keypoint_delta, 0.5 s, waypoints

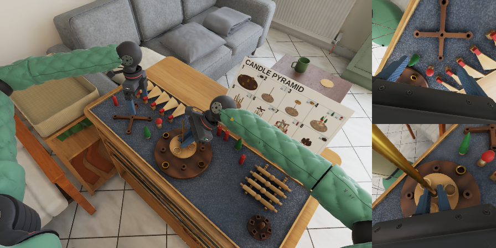R 1 718 470, -63 77 -14, -21 0 98, 16. L -179 677 635, 4 99 -13, 27 12 95, 110. Camera 1566, 1 79 61, 100 -2 0

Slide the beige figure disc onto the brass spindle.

R500500500496501515503501484 L598473438503483540406513589
